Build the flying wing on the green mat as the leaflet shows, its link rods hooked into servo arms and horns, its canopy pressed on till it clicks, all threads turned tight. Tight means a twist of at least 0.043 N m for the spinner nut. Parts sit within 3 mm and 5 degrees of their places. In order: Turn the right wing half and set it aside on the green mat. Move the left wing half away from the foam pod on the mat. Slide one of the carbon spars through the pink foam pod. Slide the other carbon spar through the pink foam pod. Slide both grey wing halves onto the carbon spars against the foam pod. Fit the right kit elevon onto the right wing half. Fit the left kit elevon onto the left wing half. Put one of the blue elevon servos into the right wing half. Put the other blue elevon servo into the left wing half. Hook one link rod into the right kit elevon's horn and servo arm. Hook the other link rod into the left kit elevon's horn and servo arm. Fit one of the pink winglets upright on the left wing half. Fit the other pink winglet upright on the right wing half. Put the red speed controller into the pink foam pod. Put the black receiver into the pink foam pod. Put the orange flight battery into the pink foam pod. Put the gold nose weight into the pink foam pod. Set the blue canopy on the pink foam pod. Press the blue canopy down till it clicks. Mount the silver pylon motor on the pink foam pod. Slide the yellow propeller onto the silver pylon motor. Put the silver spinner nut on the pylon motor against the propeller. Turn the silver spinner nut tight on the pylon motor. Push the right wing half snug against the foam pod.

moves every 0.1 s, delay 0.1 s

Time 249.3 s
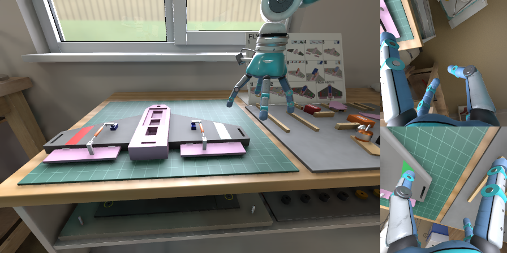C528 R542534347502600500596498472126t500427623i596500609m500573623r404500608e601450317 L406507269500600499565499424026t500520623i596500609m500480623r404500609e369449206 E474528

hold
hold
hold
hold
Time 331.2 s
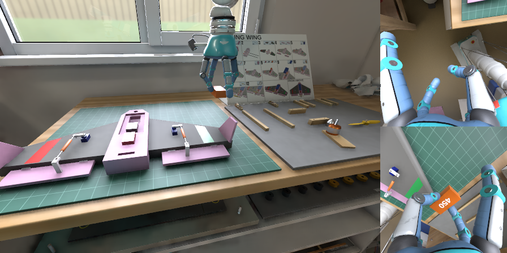C528 R514525360501600499599499517026t500482623i585500616m500521623r414500617e579453336 L401507253501600499564501577026t500520623i596500608m500481623r407500611e380431188 E464528

R436499492500498501500
R437499492
R437499493501499500500
R438499493501499500500
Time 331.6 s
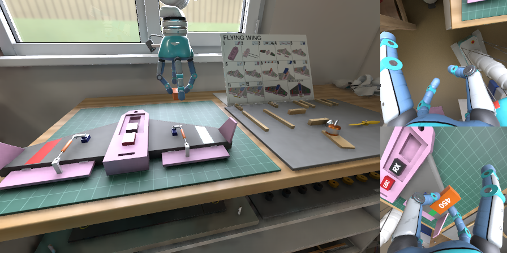C528 R486525357501600498598499519026t500482623i585500616m500521623r414500617e554456339 L401508253501600499564501577026t500520623i596500608m500481623r407500611e380431188 E464528

R446503493
R456508494500498501500
R471517497
R485525498
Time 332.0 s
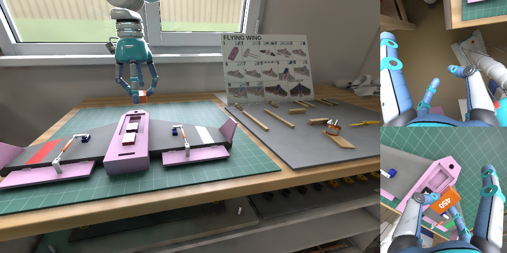C528 R462527354501600499598499521026t500482623i585500616m500521623r414500617e530462334 L401508253501600499564501577026t500520623i596500608m500481623r407500611e380431188 E464528

R495526499
R500520499
R502511499
R501502499501500500500
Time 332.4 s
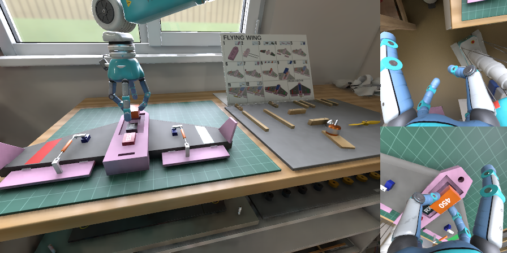C528 R458538354501600499598499521026t500482623i585500616m500521623r414500617e525468332 L401508253501600499564501577026t500520623i596500608m500481623r407500611e380431188 E464528

hold
R500498499
R500499499
R499503499
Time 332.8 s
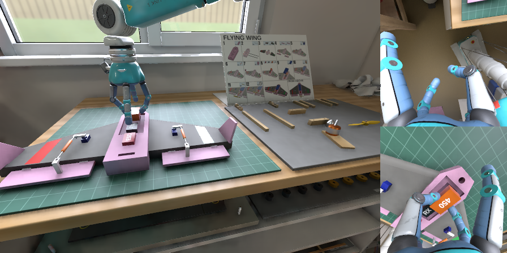C528 R458539354501600500598499521026t500482623i585500616m500521623r414500617e525469332 L401508253501600499564501577026t500520623i596500608m500481623r407500611e380431188 E464528

R499507498501500499500
R500509498
R501508499
R501504500
